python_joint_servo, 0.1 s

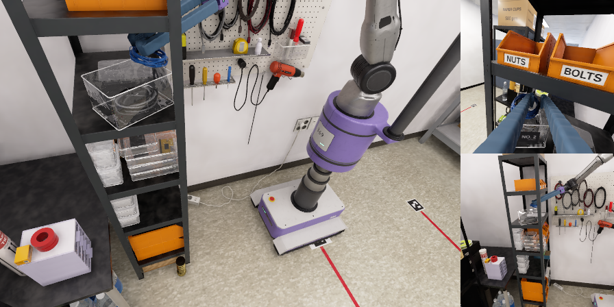R joints 20 20 109 -73 -39 50, 955 -73 789, 88 32 -35, 35 -93 4, 20. Torso joints 238. Camera 1006 697 1119, -31 -62 -72, -93 35 10
arm.servo_j([0.348, 0.344, 1.905, -1.273, -0.679, 0.873])
arm.gripper.move(0.020)
torso.move(0.238)

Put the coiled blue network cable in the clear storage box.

arm.servo_j([0.310, 0.380, 1.845, -1.286, -0.621, 0.842])
arm.gripper.move(0.000)
